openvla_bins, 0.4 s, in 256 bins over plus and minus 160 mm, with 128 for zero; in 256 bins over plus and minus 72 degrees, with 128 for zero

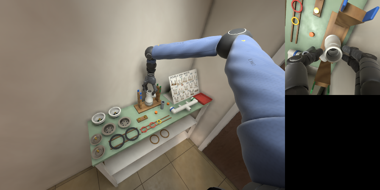R 68 -29 906, -1 78 63, -72 -44 54, 58, tips 0 -41 177, 15 40 178, -15 40 178. Base. Head -8 38. Camera 716, 0 -78 -62

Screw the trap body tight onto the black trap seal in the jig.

128 127 129 128 69 80 99 128 128 128 128 128 128 128 126 128 128 128 128 128 128
